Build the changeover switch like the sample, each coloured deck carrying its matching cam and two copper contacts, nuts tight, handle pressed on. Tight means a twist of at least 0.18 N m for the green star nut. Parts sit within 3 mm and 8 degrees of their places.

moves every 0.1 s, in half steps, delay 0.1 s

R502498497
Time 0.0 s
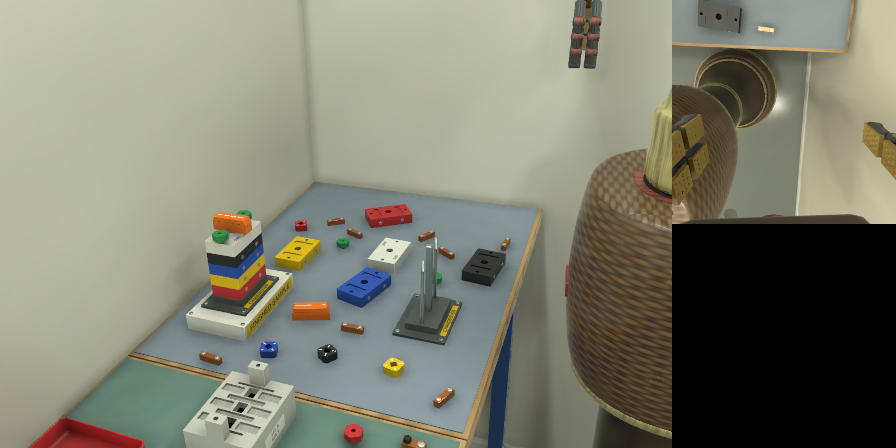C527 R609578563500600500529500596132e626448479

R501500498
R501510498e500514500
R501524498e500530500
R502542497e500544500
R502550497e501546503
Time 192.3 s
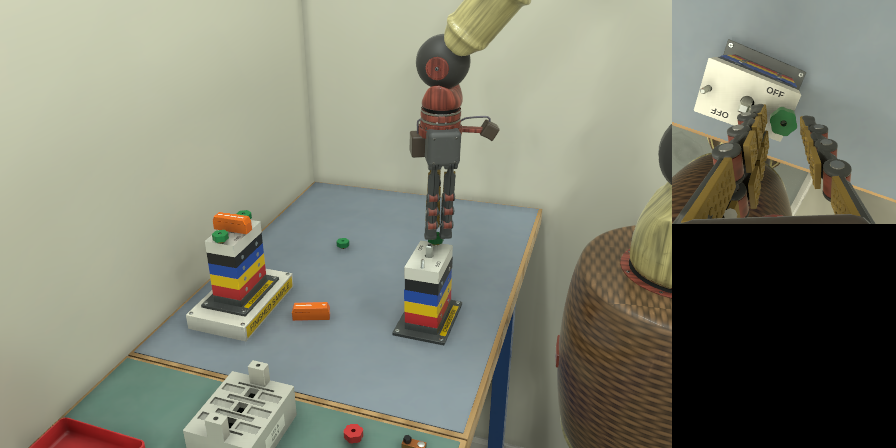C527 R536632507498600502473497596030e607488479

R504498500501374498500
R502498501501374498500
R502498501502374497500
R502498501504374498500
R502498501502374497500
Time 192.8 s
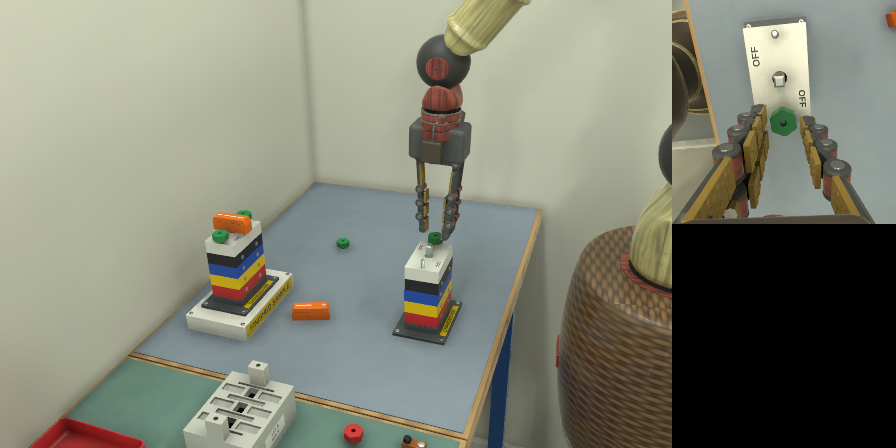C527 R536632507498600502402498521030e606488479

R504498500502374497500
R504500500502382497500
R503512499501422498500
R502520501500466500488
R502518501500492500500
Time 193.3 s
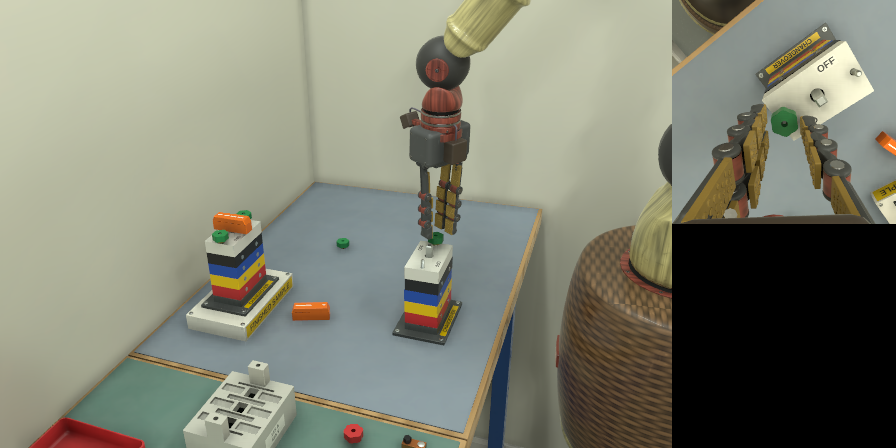C527 R536634507499600502422500438030e604489480

R502504501499496502500
hold
hold
hold
R502498501
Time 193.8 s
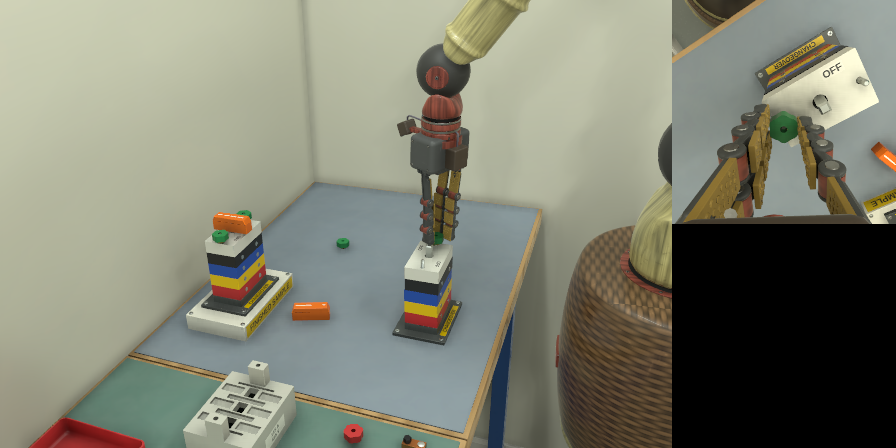C527 R536636507498600502423499436023e604489480

hold
R502498501500500500493
hold
R502498501500500500504
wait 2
R502498501500548500500
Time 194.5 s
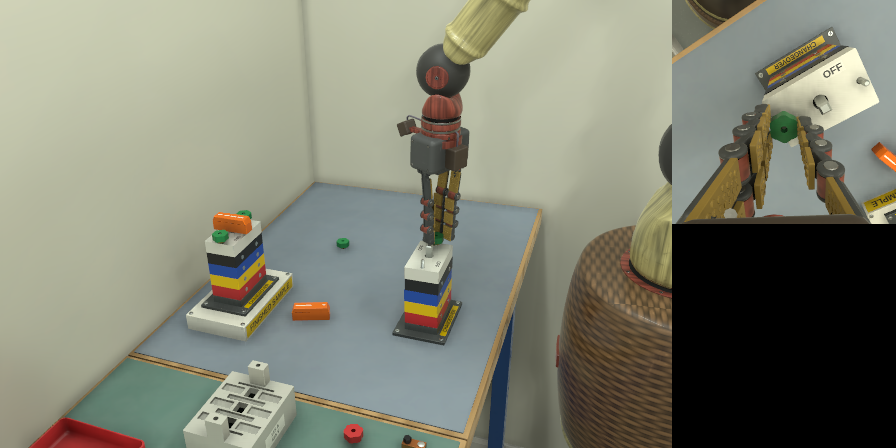C527 R536636507498600502424500436023e604489480

R502498501499598502500
R502498501498624503500
R502498501498626503500
R502498501498626506500
R502498501498628506500
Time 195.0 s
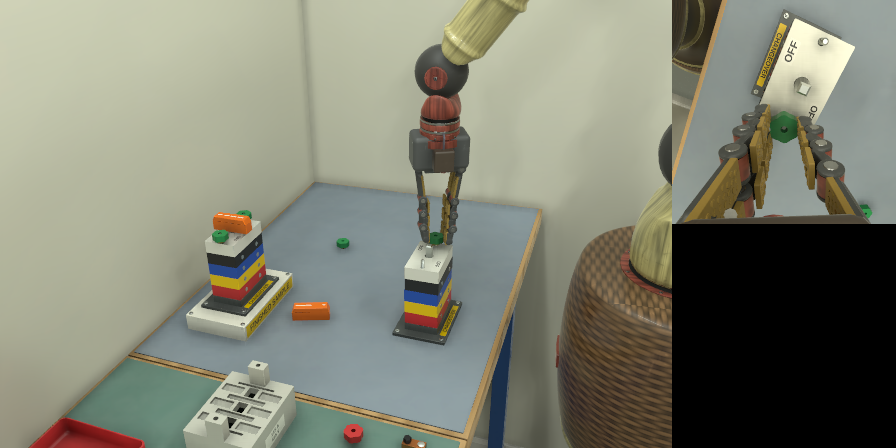C527 R536636507499600502401499515023e604489480

R503498502498626506500
R503498502497626505500
R503498502498626503500
R503498502498628503500
R503498502498628503500
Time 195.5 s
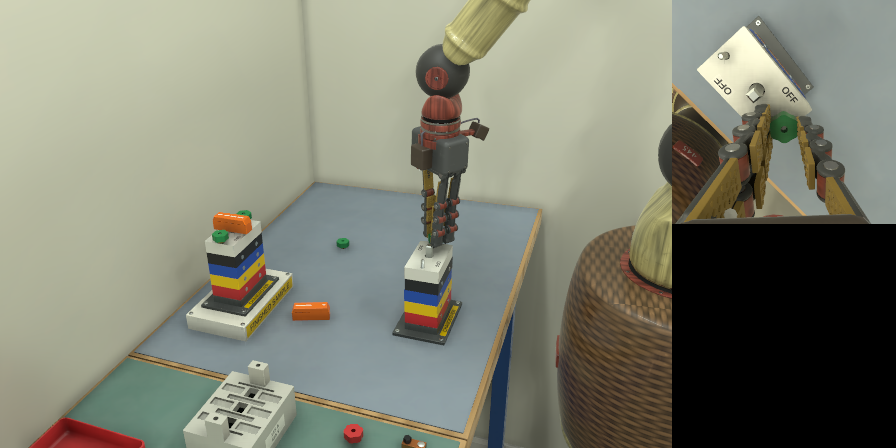C527 R536636507498600502457497590023e604489480

R503498502497626505500
R503498502497626505500
R502498501498626503500
R502498501498626503500
R502498501498626503500
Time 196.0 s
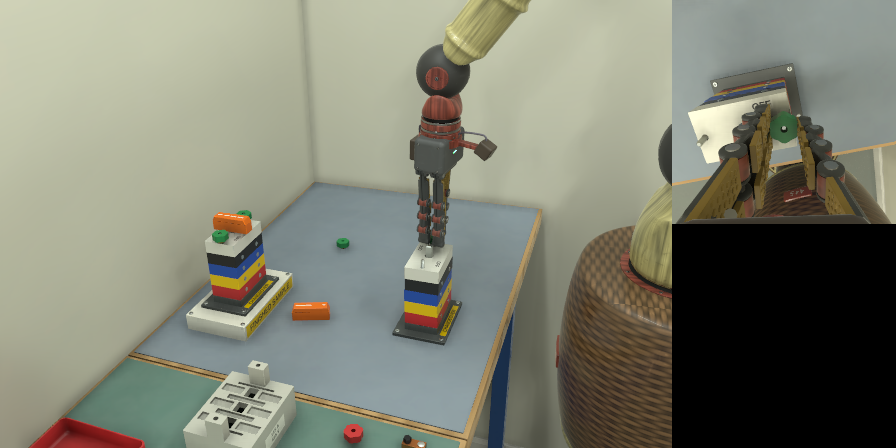C527 R536636507499600502569499572023e604490480

R502498501497628505500
R502498501497628505500
R502498501498626506500
R502498501498626506500
R502498501498626506500
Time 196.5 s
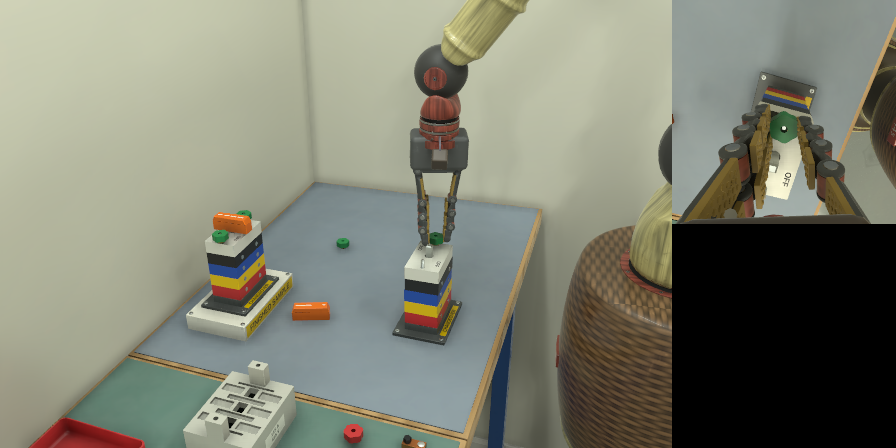C527 R536636507499600502596501472023e604490480

R502498501498626506500
R502498501500626504500
R502498501500620504510
R502498501498582503507
R502496501500538504500
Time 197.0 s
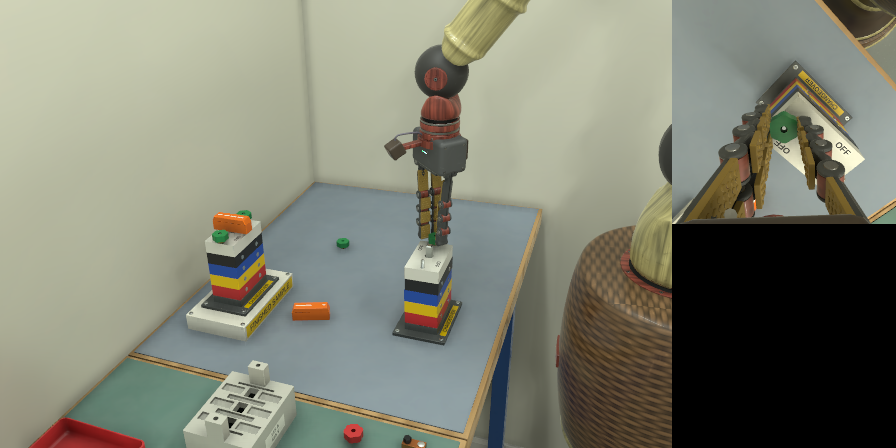C527 R536636507499600502532503405023e604490480

R502486501
R502474501502492501500
R503476499501450498500
R504488500501406498500
R504498500502380497500
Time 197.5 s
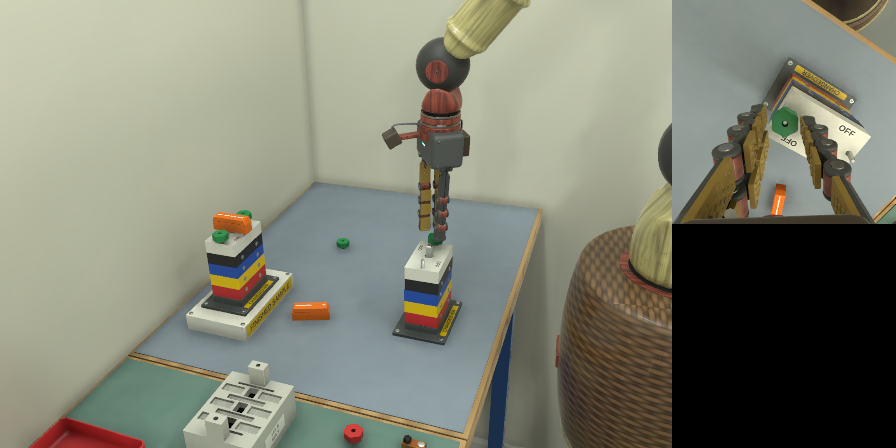C527 R536633507498600502536503407030e606489479

R502498501502376497500
R502498501502374497500
R502496501501374498500
R504496500502374497500
R504496500502374497500
